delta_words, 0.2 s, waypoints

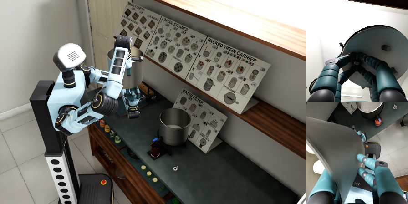R -116 704 1129, -2 95 31, 7 31 -95, 0, tips 19 -7 129, 19 7 131, -19 7 130, -19 -6 130. L -84 828 1192, 0 -100 0, -55 0 84, 0, tips 19 7 130, 19 -7 130, -19 -8 130, -19 6 131. Base. Camera 1317, 3 62 78, 100 -5 0

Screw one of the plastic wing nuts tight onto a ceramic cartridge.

R left 1 up 5 near 1 tipaway 2t500525482i500459465m500460466r500539466 L down 4 near 1 tipaway 0t500489495i499521488m499522487r499478487 B500500499
